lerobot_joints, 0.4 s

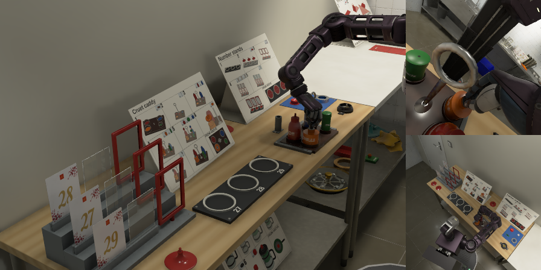R joints 87 26 -119 84 129 -73 -117, 408 -77 100, 0 0 -100, -94 35 0, 4, tips 13 29 105, 20 44 105, 5 49 106, -8 35 50, -18 34 45. Torso joints 773. Base. Camera 296 1788 926, 25 -87 -43, -96 -26 -2
{"j1.pos": 87.5, "j2.pos": 26.1, "j3.pos": -118.7, "j4.pos": 83.7, "j5.pos": 129.0, "j6.pos": -72.9, "j7.pos": -117.4, "grip.pos": 5, "thumb_x.pos": 12.9, "thumb_y.pos": 29.5, "thumb_z.pos": 105.0, "index_x.pos": 20.1, "index_y.pos": 43.7, "index_z.pos": 105.1, "middle_x.pos": 5.3, "middle_y.pos": 49.2, "middle_z.pos": 106.0, "ring_x.pos": -8.0, "ring_y.pos": 34.8, "ring_z.pos": 49.6, "little_x.pos": -18.4, "little_y.pos": 33.8, "little_z.pos": 45.0, "t1.pos": 773.2, "forward.pos": 0.0, "left.pos": 0.0, "turn_left.pos": 0.0}

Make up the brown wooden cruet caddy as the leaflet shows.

{"j1.pos": 87.5, "j2.pos": 26.1, "j3.pos": -118.7, "j4.pos": 83.8, "j5.pos": 129.0, "j6.pos": -72.9, "j7.pos": -117.4, "grip.pos": 28, "thumb_x.pos": 13.0, "thumb_y.pos": 20.1, "thumb_z.pos": 104.1, "index_x.pos": 20.1, "index_y.pos": 56.9, "index_z.pos": 105.1, "middle_x.pos": 5.2, "middle_y.pos": 59.8, "middle_z.pos": 105.1, "ring_x.pos": -8.0, "ring_y.pos": 34.8, "ring_z.pos": 51.6, "little_x.pos": -18.4, "little_y.pos": 33.8, "little_z.pos": 46.0, "t1.pos": 773.2, "forward.pos": -0.2, "left.pos": -0.1, "turn_left.pos": 0.0}
